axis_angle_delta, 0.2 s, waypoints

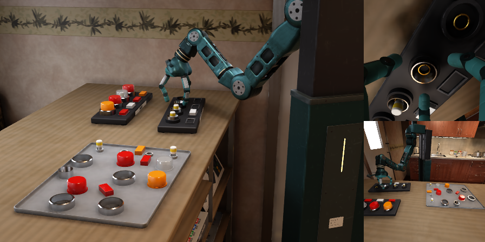R 470 294 900, 0 0 -100, -33 -94 0, 76, tips 0 -44 152, 40 23 152, -43 25 152. Base. Camera -1273 780 1405, 91 -26 -31, -28 -96 -1

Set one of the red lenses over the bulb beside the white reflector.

position: -1.0 0.3 2.0; rotation: 0.76 -0.64 0.02 0.8; gripper: 8.4; thumb: 0.0 -0.5 0.0; index: 0.5 0.3 0.0; middle: -0.1 0.0 0.0
base: 0.0 0.0 0.0
